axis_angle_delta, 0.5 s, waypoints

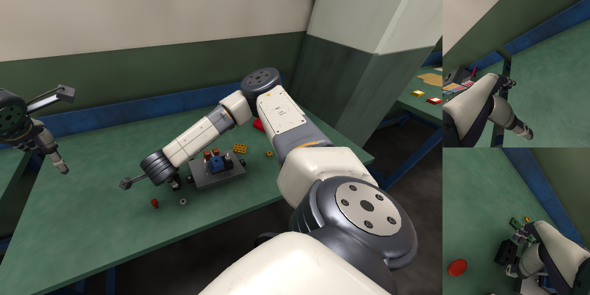R 520 -236 47, -3 -21 -98, 91 -40 5, 55, tips 15 11 124, 24 82 126, 6 82 125, -10 40 66, -21 39 59. L 625 -2 252, 0 0 -100, -100 0 0, 96, tips 15 12 123, 21 -106 124, 4 -106 125, -13 -107 122, -28 -104 102. Base. Head -46 43. Camera 108 -60 582, 51 -53 -68, -72 -69 0

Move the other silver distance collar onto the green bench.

right position: -3.1 -7.0 7.7; rotation: 0.95 -0.30 0.00 4.5; gripper: 3.7; thumb: 0.0 0.8 0.0; index: 0.0 -1.1 0.0; middle: 0.0 -1.1 0.0; ring: 0.0 0.0 0.1; little: 0.1 0.0 0.1
left position: 0.0 0.0 0.0
base: 0.0 0.0 0.0
head: 0.0 -0.1
